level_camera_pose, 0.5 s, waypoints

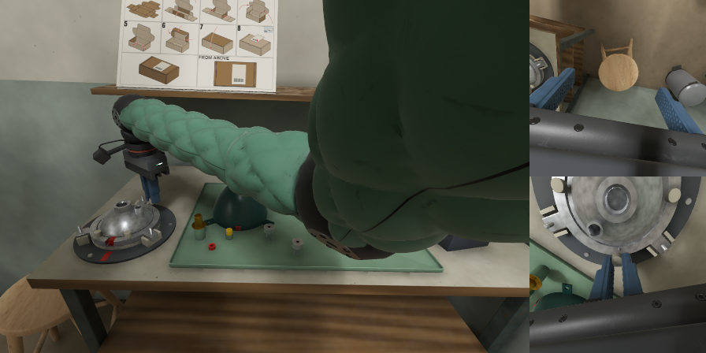R -276 333 535, 0 100 0, -82 0 57, 13. L -660 106 322, 0 100 0, -100 0 1, 110. Base. Camera 401, 1 44 90, 100 -3 0
R431583384500600500418500557013 L335527331500600500400500501110 B500500500

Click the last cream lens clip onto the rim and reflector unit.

R430585384500600500418500557000 L335526330500600500400500501110
